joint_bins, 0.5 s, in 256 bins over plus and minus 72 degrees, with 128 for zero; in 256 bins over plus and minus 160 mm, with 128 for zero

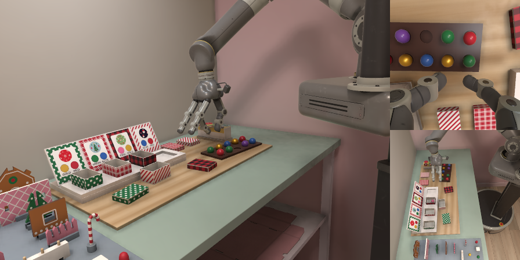R joints 4 52 42 96 -58 63 -75, 559 239 103, -8 -4 -100, -38 92 -1, 24, tips 0 -25 176, 30 125 157, 0 22 178, -30 125 157. Torso joints 793. Base. Camera -497 637 371, 93 -29 -24, -31 -95 -5

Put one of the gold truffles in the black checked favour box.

135 127 115 128 132 123 163 41 128 128 128 128 128 128 128 128 128 128 128 128 128 128 128 128
